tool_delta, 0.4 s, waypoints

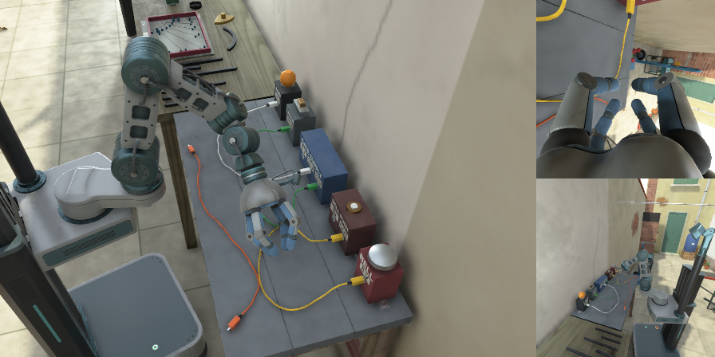R 22 869 640, 33 61 -72, -46 -56 -69, 36, tips 0 -28 158, 27 0 157, 0 27 158, -27 0 157. Camera 990, 0 71 70, 100 0 0

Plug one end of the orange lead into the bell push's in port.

R479535509472469532499t500500500i500500501m500500500r500500500
